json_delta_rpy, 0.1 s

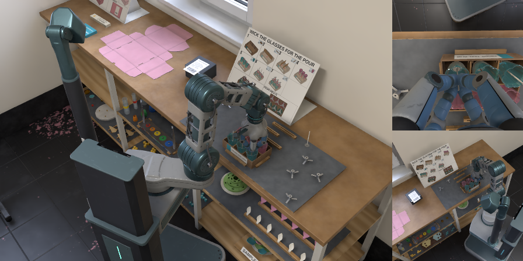R 366 -263 93, 1 2 -100, 92 38 2, 0, tips 0 -7 158, 8 0 159, 0 9 158, -8 0 158. Base. Camera -783 -666 1385, 62 35 -70, 46 -89 -4

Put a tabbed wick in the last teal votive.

{"arm": {"thumb": {"thumb_x": 0.0, "thumb_y": -5.6, "thumb_z": 3.0}, "index": {"index_x": 9.6, "index_y": -1.0, "index_z": 5.1}, "middle": {"middle_x": 1.0, "middle_y": 11.6, "middle_z": 6.0}, "ring": {"ring_x": -10.5, "ring_y": -1.0, "ring_z": 5.0}}}
